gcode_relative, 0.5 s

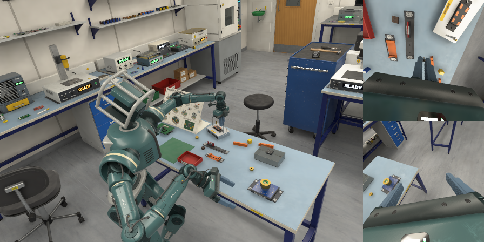R 536 -221 1072, 82 6 -57, 8 -100 0, 110. L 432 529 955, 0 0 -100, 61 79 0, 7. Base. Camera 587 -996 1883, -24 83 -50, 97 21 -12

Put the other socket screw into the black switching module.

T2 G91 G1 X-14.0 Y93.2 Z-16.7 A0.3 B-0.4 C-8.2 S5.0
